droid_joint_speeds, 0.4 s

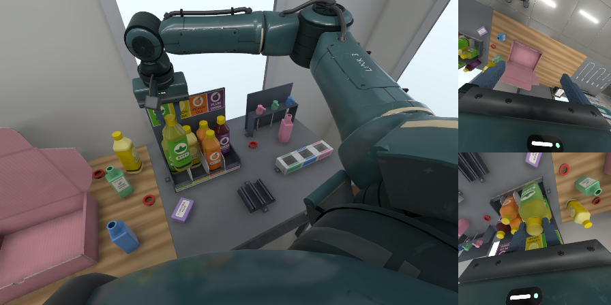R joints 103 36 -98 94 89 -87 75, 526 -169 321, 19 -7 -98, 30 96 -1, 32. L joints 168 33 -147 67 -38 116 -167, 382 337 664, 0 0 -100, 0 100 0, 110. Torso joints 496. Base. Head -36 46. Camera 95 -48 625, 56 -41 -72, -59 -81 0

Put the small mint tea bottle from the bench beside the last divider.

[-0.11, -0.22, -0.09, -0.38, -0.05, 0.10, 0.15, 1.00, 0.00, 0.01, 0.00, 0.01, 0.00, -0.01, 0.00, 0.00, 0.002, 0.000, 0.000, 0.000, 0.00, 0.00]
